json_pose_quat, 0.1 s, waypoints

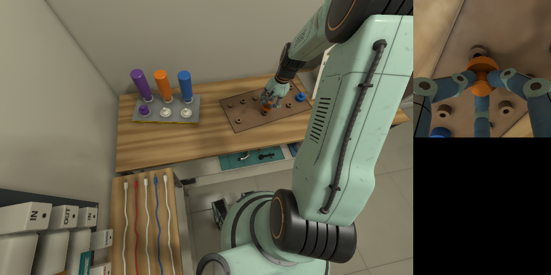R 432 -209 874, 0 0 -100, 100 9 0, 16, tips 0 -16 146, 14 7 146, -14 8 146. Base. Head -14 64. Camera 32 195 1507, 42 -11 -90, -25 -97 0
{"arm": {"position": [0.432, -0.209, 0.874], "rotation": [0.000, -0.676, -0.737, 0.001], "gripper": 0.016, "thumb": [0.000, -0.016, 0.146], "index": [0.014, 0.007, 0.146], "middle": [-0.014, 0.008, 0.146]}, "base": [0.000, 0.000, 0.000], "head": [-0.251, 1.119]}

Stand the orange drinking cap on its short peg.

{"arm": {"position": [0.440, -0.139, 0.884], "rotation": [0.006, -0.680, -0.733, 0.001], "gripper": 0.002, "thumb": [0.000, -0.002, 0.139], "index": [-0.006, -0.003, 0.134], "middle": [0.006, -0.004, 0.134]}, "head": [-0.249, 1.109]}
